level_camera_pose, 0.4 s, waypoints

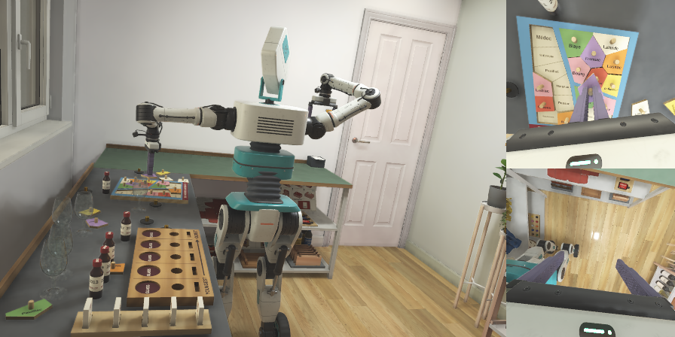R 397 192 2117, 0 100 0, 97 0 25, 128. L -476 523 1935, 0 100 1, -42 -1 91, 11. Base. Camera 614, 3 22 98, 99 -13 0
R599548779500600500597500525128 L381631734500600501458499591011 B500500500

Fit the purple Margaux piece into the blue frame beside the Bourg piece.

L389636715500600500476500597000
